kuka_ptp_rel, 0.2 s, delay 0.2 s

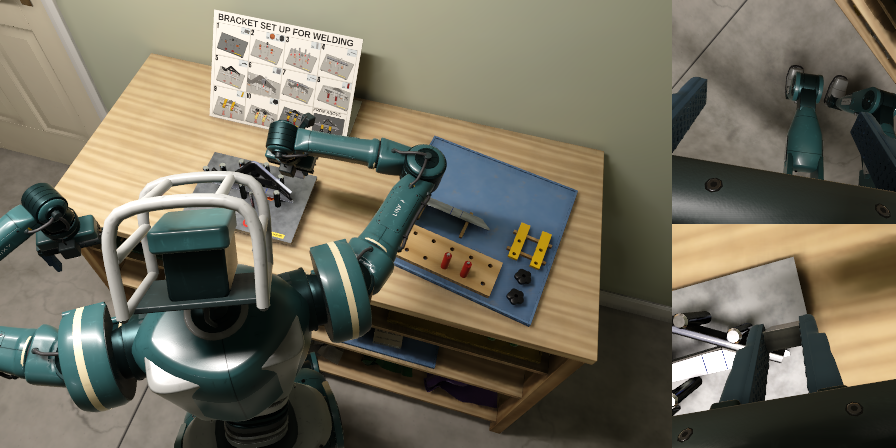R joints 93 51 -87 116 -107 98 98, 467 -240 142, 30 -21 -93, -58 -82 0, 24. L joints 101 69 -88 127 -80 97 -121, 347 269 156, 0 0 -100, 0 -100 0, 110. Torso joints 374. Base. Camera -363 -70 1200, 52 -17 -84, -29 -96 1

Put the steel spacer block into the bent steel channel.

R: PTP_REL {A1 0.04, A2 -6.12, A3 -2.83, A4 -4.40, A5 -0.67, A6 -2.15, A7 1.94}
R: GRIP(0.0)
L: PTP_REL {A1 0.58, A2 -0.30, A3 0.39, A4 -0.18, A5 0.71, A6 0.64, A7 0.24}
SET_torso({t1 -4.7})
